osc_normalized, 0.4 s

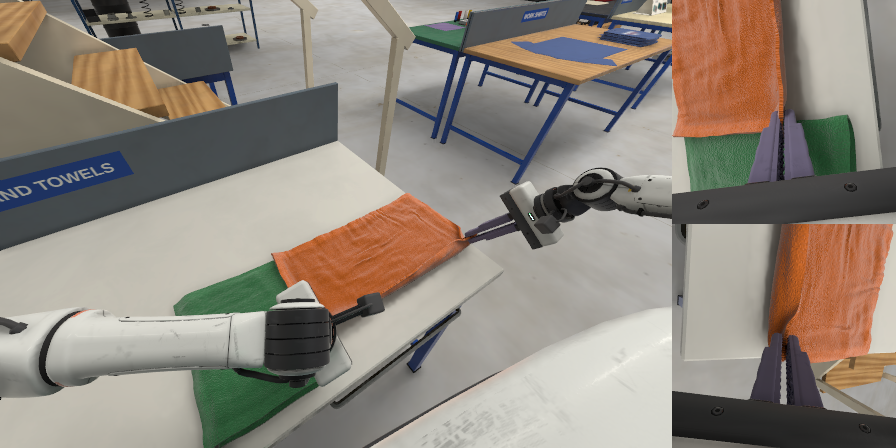R 418 -532 853, 48 25 -84, 84 13 52, 7. L 355 -104 862, 38 -23 -90, -93 -14 -35, 3. Base. Head -24 46. Camera 144 -33 1363, 64 -29 -72, -41 -91 0

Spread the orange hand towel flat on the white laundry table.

[-0.127, -0.019, -0.080, -0.026, 0.041, -0.015, 0.89, -0.127, -0.016, -0.068, -0.035, 0.014, -0.015, 1.00, 0.000, 0.000, 0.000, 0.000, 0.000]
